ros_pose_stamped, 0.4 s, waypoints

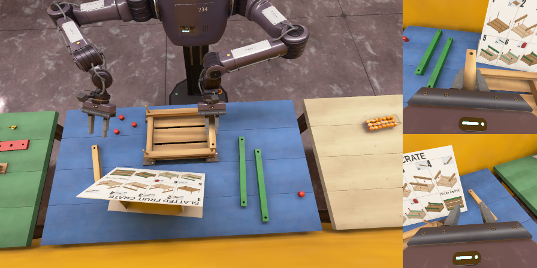R 577 -406 224, 78 -25 -58, -30 -95 0, 46. L 576 43 168, 80 -1 -61, -1 -100 1, 25. Base. Camera 887 -13 975, -35 1 -94, 6 100 -1
right_pose: {position: {x: 0.5767, y: -0.4063, z: 0.2244}, orientation: {x: 0.878, y: -0.135, z: 0.454, w: 0.071}}
right_gripper: {position: 0.0462}
left_pose: {position: {x: 0.5764, y: 0.0432, z: 0.1680}, orientation: {x: 0.896, y: -0.002, z: 0.444, w: 0.004}}
left_gripper: {position: 0.0253}
base: {forward: 0.0000, left: 0.0000, turn_left: 0.000}

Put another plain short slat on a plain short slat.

right_pose: {position: {x: 0.5768, y: -0.4054, z: 0.2248}, orientation: {x: 0.878, y: -0.135, z: 0.454, w: 0.072}}
left_pose: {position: {x: 0.5767, y: 0.0423, z: 0.1560}, orientation: {x: 0.896, y: -0.002, z: 0.444, w: 0.003}}
left_gripper: {position: 0.0000}
